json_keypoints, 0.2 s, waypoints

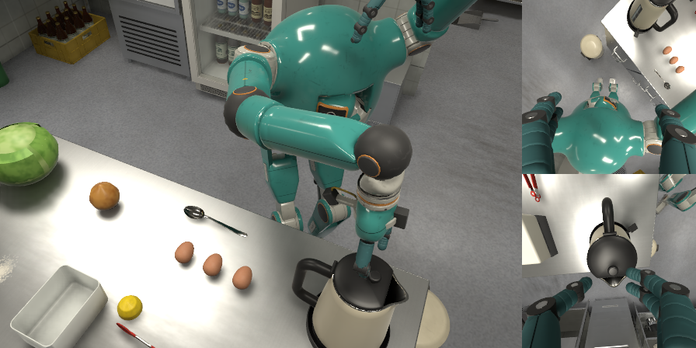R 637 -223 1127, 9 10 -99, -68 73 1, 47, tips 0 -32 145, 12 32 146, -12 32 146. L 303 -32 1331, 0 0 -100, 0 -100 0, 126, tips 0 75 145, 12 -74 147, -12 -74 147. Camera 930 -532 1745, -63 24 -74, 34 94 1
{"right": {"points": [626.5, -234.4, 1246.2, 660.2, -247.1, 1126.9, 614.7, -198.0, 1127.6], "thumb": [0.0, -32.4, 145.4], "index": [11.5, 31.5, 146.4], "middle": [-11.5, 31.5, 146.4]}, "left": {"points": [302.9, -32.3, 1451.5, 303.0, -105.5, 1331.6, 302.8, 40.6, 1331.4], "thumb": [0.0, 75.1, 145.4], "index": [11.5, -74.1, 146.5], "middle": [-11.5, -74.1, 146.5]}}

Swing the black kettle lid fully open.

{"right": {"points": [627.1, -220.5, 1250.9, 662.9, -237.1, 1132.7, 616.3, -188.8, 1130.9], "thumb": [0.0, -32.7, 145.4], "index": [11.5, 31.8, 146.4], "middle": [-11.5, 31.8, 146.4]}, "left": {"points": [302.7, -32.6, 1451.3, 302.8, -105.8, 1331.4, 302.7, 40.3, 1331.1]}}
